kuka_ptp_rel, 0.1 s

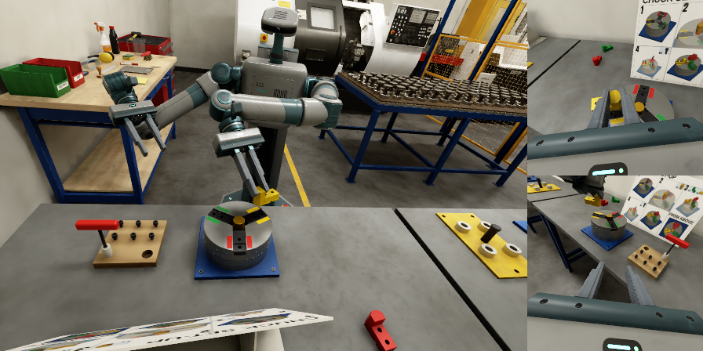R joints 41 45 -1 107 -95 87 -18, 657 -327 157, 54 65 -54, 77 -64 0, 46. L joints 96 -2 -88 68 -141 108 98, 810 19 178, 64 53 -56, 63 -77 0, 22. Torso joints 622. Base. Camera 1324 32 567, -83 -1 -56, -9 99 12

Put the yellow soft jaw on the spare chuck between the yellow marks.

R: PTP_REL {A1 0.31, A2 0.02, A3 -0.11, A4 0.01, A5 0.03, A6 0.14, A7 0.21}
L: PTP_REL {A1 0.81, A2 -0.69, A3 -2.56, A4 -1.23, A5 2.23, A6 -1.56, A7 1.19}
L: GRIP(0.0)
SET_torso({t1 -1.9})
